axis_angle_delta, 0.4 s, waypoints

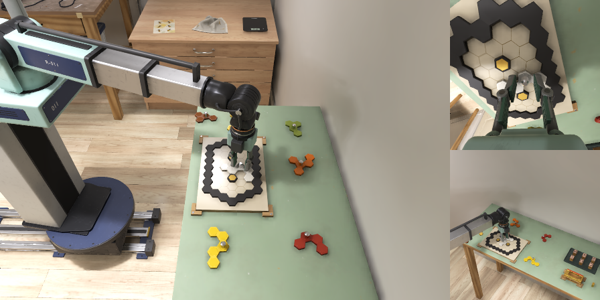R 770 -144 897, 0 0 -100, 97 -24 0, 32. Base. Camera 826 -778 1606, -11 69 -72, 99 16 0

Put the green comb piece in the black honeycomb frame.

position: 0.8 1.2 3.0; rotation: 0.00 0.00 1.00 8.2
base: -0.1 0.0 0.0
